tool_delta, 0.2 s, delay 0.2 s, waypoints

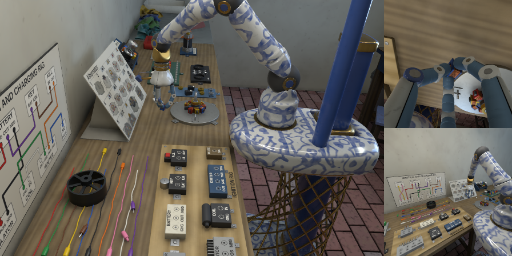R -86 638 1227, 3 99 -9, 34 8 94, 10, tips 0 -4 145, 16 9 149, -14 9 148. Base. Camera 743, 3 52 86, 100 -5 0

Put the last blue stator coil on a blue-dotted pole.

R485603513497490581490t500502499i487497495m512498495 B500499500
